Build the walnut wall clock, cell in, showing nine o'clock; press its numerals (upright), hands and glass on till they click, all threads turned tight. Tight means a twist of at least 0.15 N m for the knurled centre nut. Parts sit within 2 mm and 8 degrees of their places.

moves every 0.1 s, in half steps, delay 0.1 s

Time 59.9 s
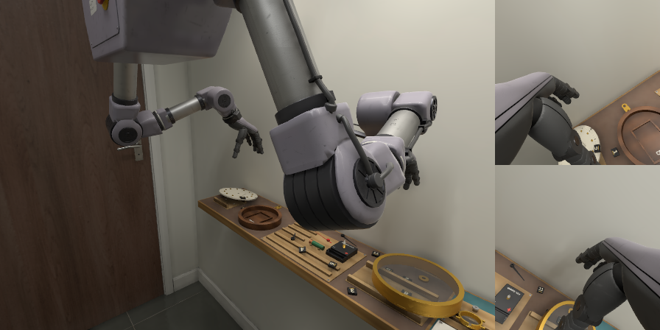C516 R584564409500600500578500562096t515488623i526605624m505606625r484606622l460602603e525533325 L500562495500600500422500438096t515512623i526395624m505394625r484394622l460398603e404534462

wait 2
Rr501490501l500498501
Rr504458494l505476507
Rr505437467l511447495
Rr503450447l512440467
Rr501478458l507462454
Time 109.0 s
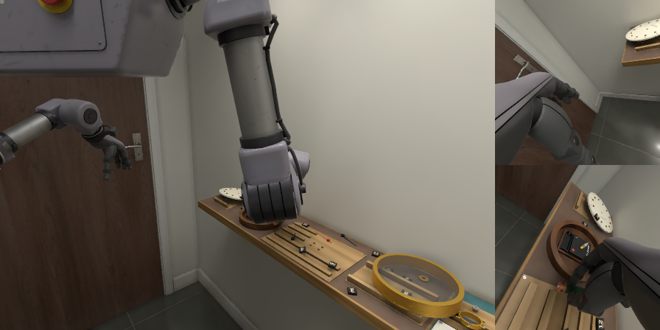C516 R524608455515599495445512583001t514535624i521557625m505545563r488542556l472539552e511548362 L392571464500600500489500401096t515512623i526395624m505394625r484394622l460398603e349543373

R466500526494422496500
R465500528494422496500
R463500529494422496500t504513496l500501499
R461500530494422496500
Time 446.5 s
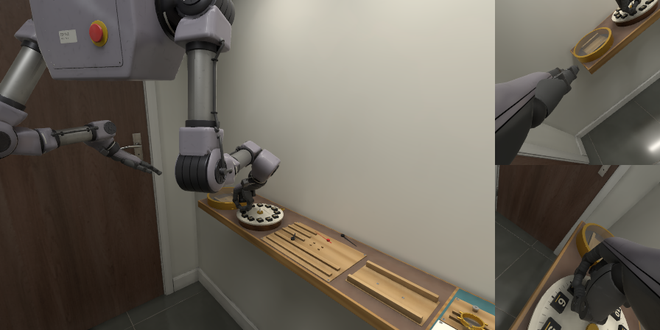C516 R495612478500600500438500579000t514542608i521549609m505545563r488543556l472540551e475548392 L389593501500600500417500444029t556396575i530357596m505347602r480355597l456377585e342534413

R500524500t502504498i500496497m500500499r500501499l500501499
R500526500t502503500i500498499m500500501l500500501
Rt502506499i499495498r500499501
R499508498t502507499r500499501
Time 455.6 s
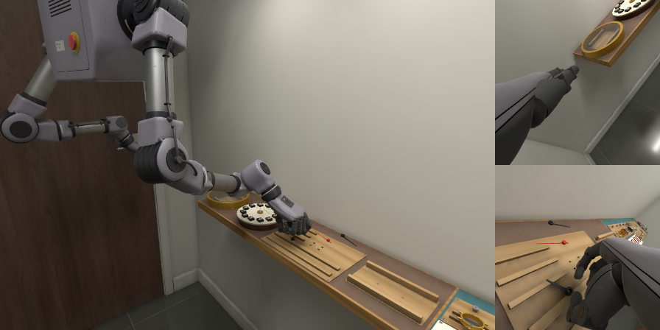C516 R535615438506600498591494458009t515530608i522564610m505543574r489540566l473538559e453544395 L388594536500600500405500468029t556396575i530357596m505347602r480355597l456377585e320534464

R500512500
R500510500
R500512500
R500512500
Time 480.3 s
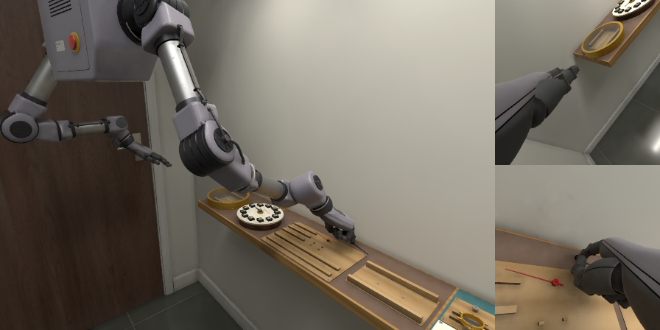C516 R566618431501600500599499514000t532578594i526610621m505540564r489538559l473536554e479535389 L388594536500600500405500468029t556396575i530357596m505347602r480355597l456377585e320534464

R511502469
R511502469i500497501
R511502469
R510502467
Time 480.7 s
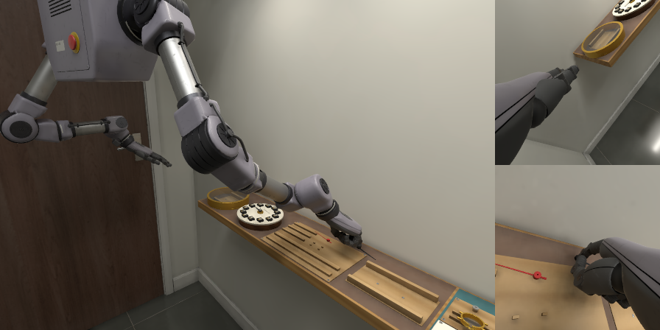C516 R569618425501600500599499514000t532578594i526610621m505540564r489538559l473536554e481533386 L388594536500600500405500468029t556396575i530357596m505347602r480355597l456377585e320533464

R510502467i500497502
R511502469
R511502469i500498501
R511502469499500503500i500499501
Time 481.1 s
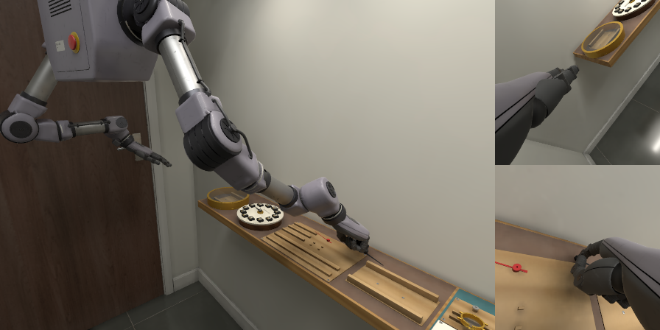C516 R572618418501600500599499514000t532578594i526609622m505540564r489538559l473536554e483530383 L388594536500600500405500468029t556396575i530357596m505347602r480355597l456377585e320533464

R509502470
R509502470i500499500
R510502467
R510502467i500499500
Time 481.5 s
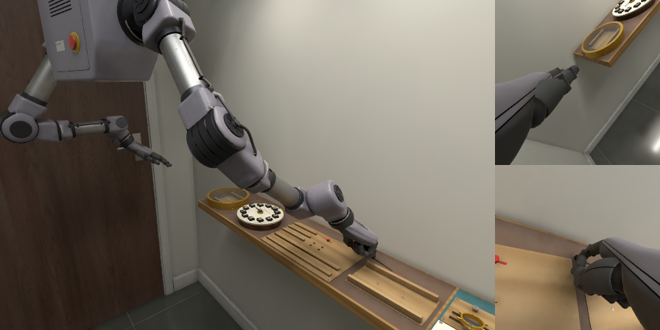C516 R574618412500600500599500515000t532578594i526610622m505540564r489538559l473536554e485528381 L388594536500600500405500468029t556396575i530357596m505347602r480355597l456377585e320534464

R507502477
R503502489
hold
hold
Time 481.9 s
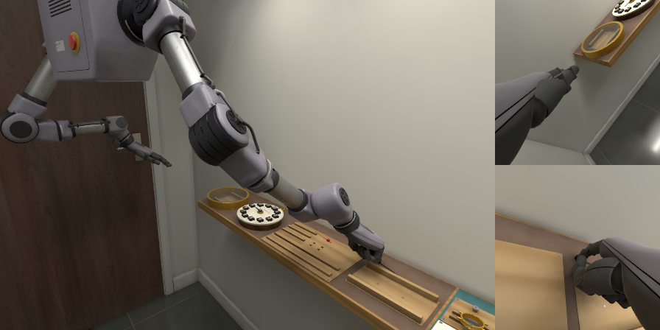C516 R575618408500600500599500515000t532578594i526610621m505540564r489538559l473536554e486527380 L388594536500600500405500468029t556396575i530357596m505347602r480355597l456377585e320534464

hold
R500496500
R500488500
R500474500
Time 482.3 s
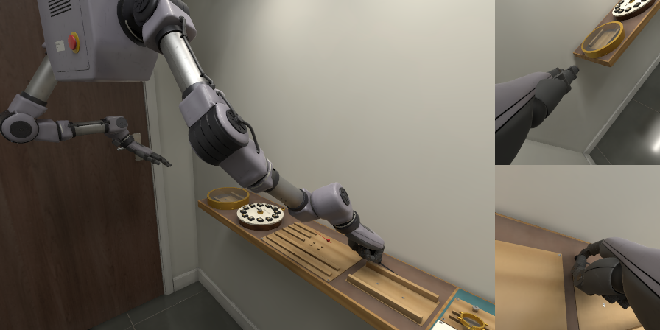C516 R575618408500600500599500514000t532578594i526610622m505540564r489538559l473536554e486527380 L388594536500600500405500468029t556396575i530357596m505347602r480355597l456377585e320534464

R501464502i500501500
R501472502
hold
hold
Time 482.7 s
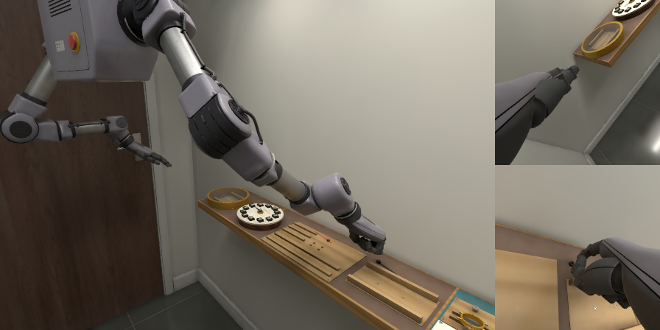C516 R575612408500600500599500514000t532578594i526610622m505540564r489538559l473536554e487522375 L388594536500600500405500468029t556396575i530357596m505347602r480355597l456377585e320534464

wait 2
Rt500493508i500499500
Rt498475523i500497502m500501503r500500501
Rt490439532i499495503m500501505r500501504l500501502
Rt487430523i499493503m500502508r500502506l500501503
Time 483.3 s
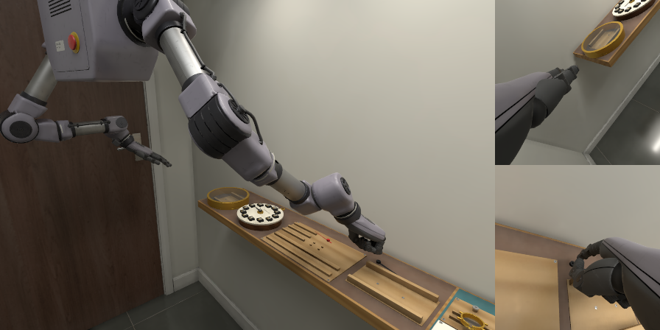C516 R575612408500600500599500514000t532570604i526610622m505540565r489538559l473536554e487522375 L388594536500600500405500468029t556396575i530357596m505347602r480355597l456377585e320534464

Rt487443507i500497501r500502506l500502505
Rt491469497m500502505
Rt495480496i500501500
Rt497489497
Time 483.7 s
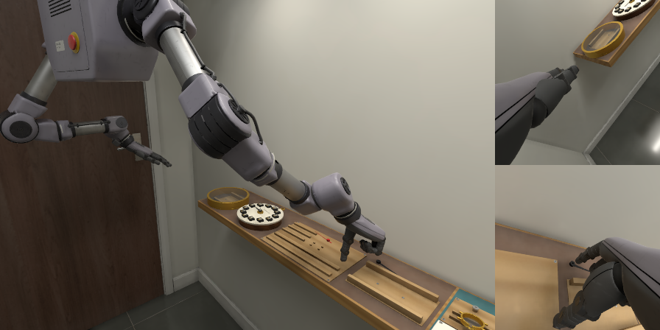C516 R575612408500600500599500514062t517497625i526605624m505543573r489540566l473538559e487522375 L388594536500600500405500468029t556396575i530357596m505347602r480355597l456377585e320534464

Rt499493498
hold
Rt500506502i500498501
R504500499t500509502i500494501
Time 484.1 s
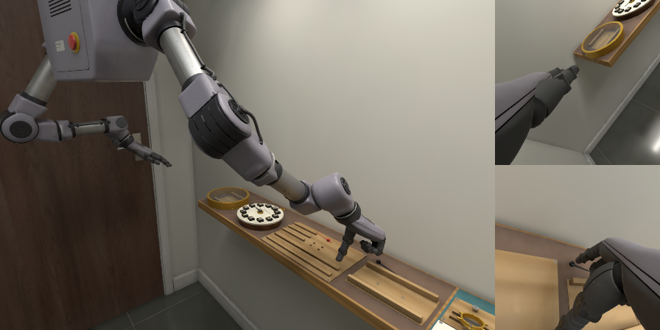C516 R575612408500600500599500514070t515489623i526604625m505543574r489540566l473538560e487522375 L388594536500600500405500468029t556396575i530357596m505347602r480355597l456377585e320534464

R506500500500502500500t500512501i499491501
R509500501500504500500t500510499i499490500
R509500503500504500500t500509496i499490499
R511500503499506498500t500509491i499490494
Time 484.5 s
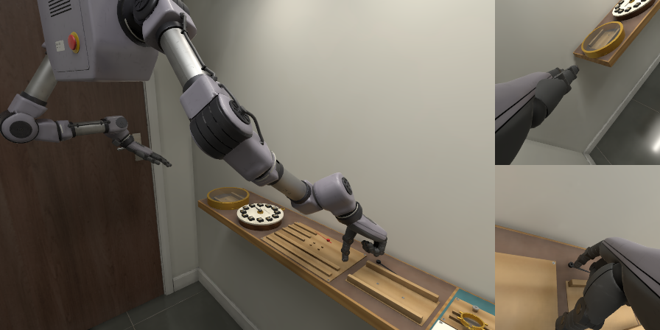C516 R576612408500600500599500513051t515502624i525593626m505543574r489540566l473538560e488522376 L388594536500600500405500468029t556396575i530357596m505347602r480355597l456377585e320534464

R511500503501506497500t500509488i499490490
R511500503501508497500t500510487i500491486
R516500503500508500500t500510492i500491490
R516500503500510500500t500510496i499491494
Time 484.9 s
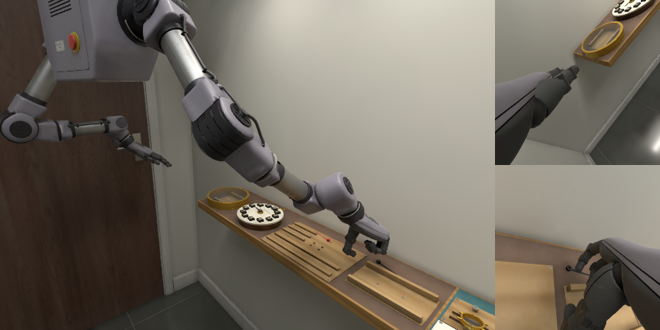C516 R579612409501600500600499508031t516515610i524579613m505543574r489540566l473538560e488524378 L387594536500600500405500468029t556396575i530357596m505347602r480355597l456377585e320534464

R516500503499512498500t500510499i499490498
R515502501501512497500t500510500i499490500
R516502503501512497500t500501500i500499500
R516502505499512498500t500500499i500499499m500500498r500501498l500500499
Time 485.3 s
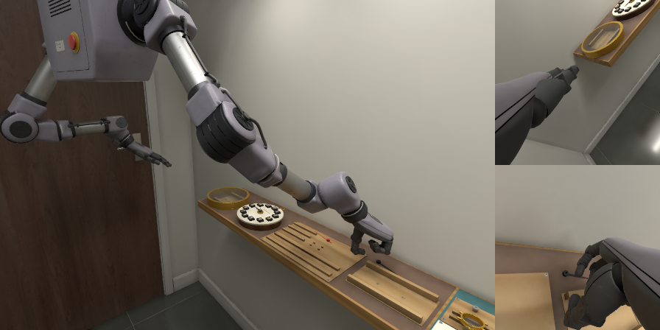C516 R583613410502600501600498499013t516527609i523567610m505543574r489540566l473538560e490526383 L388594536500600500405500468029t556396575i530357596m505347602r480355597l456377585e320534464

R518502505499512498500t500495500i500497500m500501500r500501500l500499500
R518504505501512497500t500499500r500500501
R516506503499512498500t500503500i500496500m500500501
R514506504500512500500i500498500
